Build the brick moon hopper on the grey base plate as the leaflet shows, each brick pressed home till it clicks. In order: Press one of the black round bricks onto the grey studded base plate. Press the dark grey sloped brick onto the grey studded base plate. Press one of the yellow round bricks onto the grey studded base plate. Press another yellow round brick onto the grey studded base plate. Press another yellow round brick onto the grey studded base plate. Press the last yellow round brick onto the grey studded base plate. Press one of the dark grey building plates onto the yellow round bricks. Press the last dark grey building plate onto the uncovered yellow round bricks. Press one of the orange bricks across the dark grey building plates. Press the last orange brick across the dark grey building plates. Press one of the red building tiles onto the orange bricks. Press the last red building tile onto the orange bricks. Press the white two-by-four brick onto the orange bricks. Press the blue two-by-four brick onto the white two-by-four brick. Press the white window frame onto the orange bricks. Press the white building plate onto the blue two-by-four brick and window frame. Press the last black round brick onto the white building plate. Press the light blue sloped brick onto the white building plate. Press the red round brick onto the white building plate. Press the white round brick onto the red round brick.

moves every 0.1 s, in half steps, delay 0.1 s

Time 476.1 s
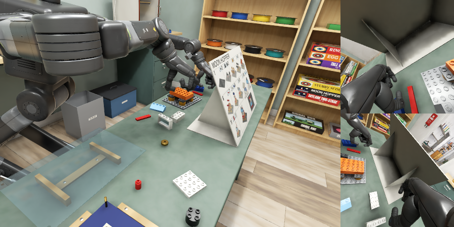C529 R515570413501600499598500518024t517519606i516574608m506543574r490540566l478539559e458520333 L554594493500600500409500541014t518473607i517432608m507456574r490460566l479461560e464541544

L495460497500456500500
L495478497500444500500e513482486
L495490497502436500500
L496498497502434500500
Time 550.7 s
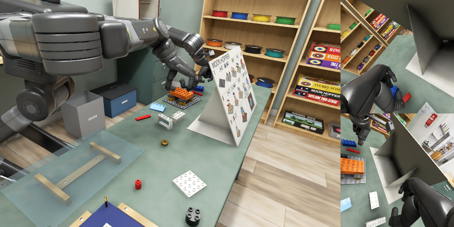C529 R515570413501600499598499518024t517519606i516574608m506543574r490540566l478539559e457520333 L552587490501600500422500437014t517474607i517432608m506456574r490460566l479460559e473531530

L496508497502476500500
L498516498500488500500
L496520497
L496516499500500500500
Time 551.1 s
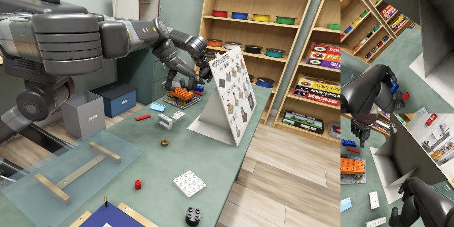C529 R515570413501600499598500518024t517519606i516574608m506543574r490540566l478539559e458520333 L552589490500600500434500425014t517474607i517432608m506456574r490460566l479460559e475533524

L496510499
hold
hold
hold
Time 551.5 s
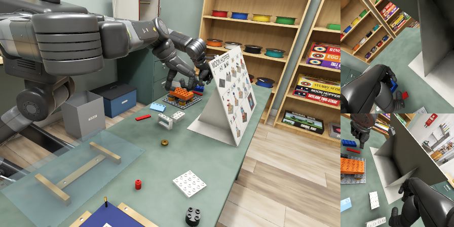C529 R515570413501600499598499518024t517519606i516574608m506543574r490540566l478539559e458520333 L552591490500600500433500426014t517474607i517432608m506456574r490460566l479460559e475534524

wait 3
L496494497t500495500i500505500
L496484497500502500500
L496464499500510500500i500505500
L494452501500520500500i501505500e494474521
L489456502500536500500t501499500i501505500
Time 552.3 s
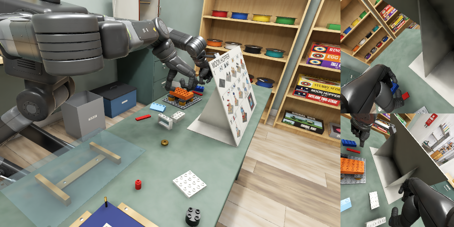C529 R515570413501600499598500518024t517519606i516574608m506543574r490540566l478539559e458520333 L552588490500600500431500427008t517470607i518437608m506456574r490460566l479460559e475532525

L485470503500550500500t501498500i501505500
L485486505500560500500t500497500i500505500
L485494505500566500500t499496500i500505500
L483500503500568500500t500496500i501505500e467506555
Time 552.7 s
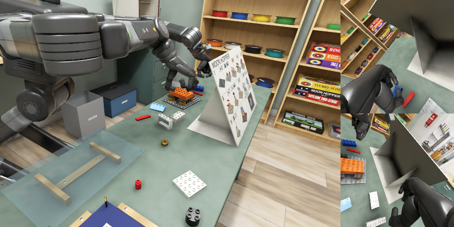C529 R515570413501600499598499518024t517519606i516574608m506543574r490540566l478539559e458520333 L550581491500600500412500452003t518467607i519443608m506456574r490460566l479460559e470528535

L483500503500568500500i501505499e465506552
L483500505500568500500t500497499e469508545
L483502505500566500500t500497500e472512537
L485500505498564500500t500496500e478512528
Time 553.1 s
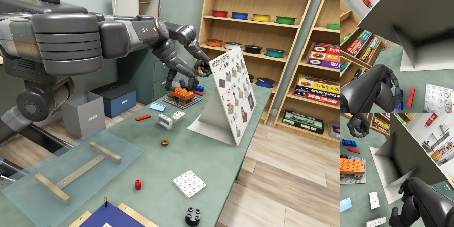C529 R515570413501600499598500518024t517519606i516574608m506543574r490540566l478539559e458520333 L547581493500600500400500498000t518463607i519449608m506456574r490460566l479460559e464529546

L485504505498560500500t500496500
L487514504500548500500t500498500
L490528500500532500500t500498498i500503498m500500499r500500499l500500499
L494548499500518500500m500500497r500500497l500500498
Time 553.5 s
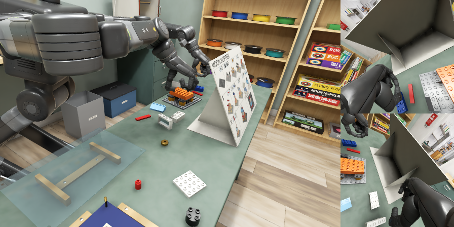C529 R515570413501600499598500518024t517519606i516574608m506543574r490540566l478539559e458520333 L545582494500600500407500538000t517460607i519448608m506456574r490460566l479460559e459531551

L496558499l500500497
L495550497m500500497r500500497
L496530497m500500497r500499498l501500498
L496512497m500500497r500499498
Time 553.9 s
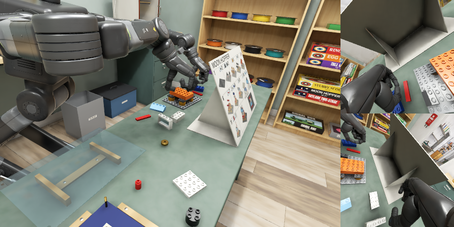C529 R515570413501600499598500518024t517519606i516574608m506543574r490540566l478539559e458520333 L544592494500600500411500545000t517461606i519449607m507456571r490460563l478460557e459536551

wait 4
Ll500499499
hold
hold
L496514497i500502499
L496530497
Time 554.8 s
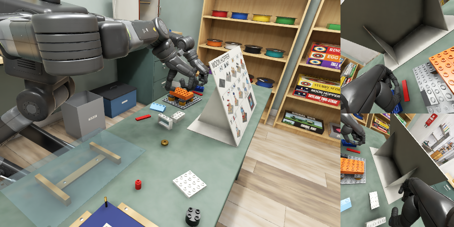C529 R515570413501600499598500518024t517519606i516574608m506543574r490540566l478539559e458520333 L544593494500600500411500545000t517461606i519449607m507456568r490459561l479459555e459536551

L496542497e506516489
L496542497i500501499
L495536497
L495530497
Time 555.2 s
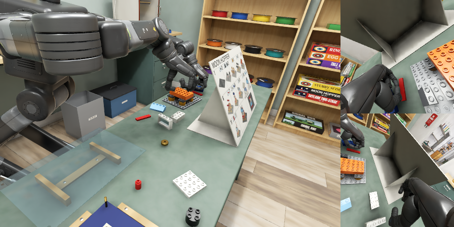C529 R515570413501600499598499518024t517519606i516574608m506543574r490540566l478539559e457520333 L545600494500600500411500545000t517461606i519449607m507456568r490459561l479459555e459538550

L496522497t500499499
L496518497
L501512494
L510510492t501497499i501503500m500500499r499500499
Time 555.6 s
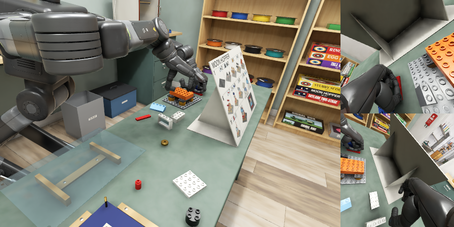C529 R515570413501600499598499518024t517519606i516574608m506543574r490540566l478539559e457520333 L545604494500600499411501545000t517461606i519449606m507456568r490459561l479459555e459540550

L523510484t501496499m500500498r499499498l500500499
L534510480m500500497l500500498
L531510480r500499498
L519510485m500499498r500499498
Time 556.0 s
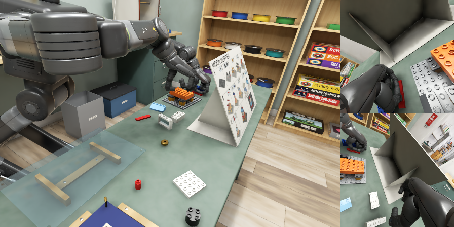C529 R515570413501600499598499518024t517519606i516574608m506543574r490540566l478539559e458520333 L549604492500600499411501545000t518461605i520451606m507456566r490458559l478459554e463541545

L507510493
L499508496l500499499
L496498497i500502499
L495486497
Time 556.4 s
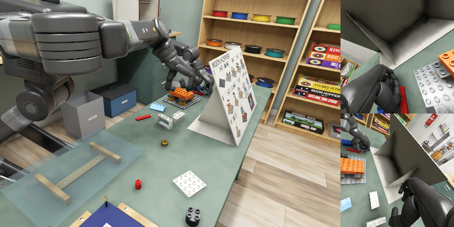C529 R515570413501600499598500518024t517519606i516574608m506543574r490540566l478539559e458520333 L553604490500600499411501545000t517461605i520450607m507455565r490457558l478459552e465542542

L495468497t501500500i499498500m500501502r500501501l501500501
L496456499t500507502i498490501m500501506r500500502l501501504
L494468499t500510499i498484500m500500506r500501505l501502506
Lt500511501i498486501m500500506l500501503
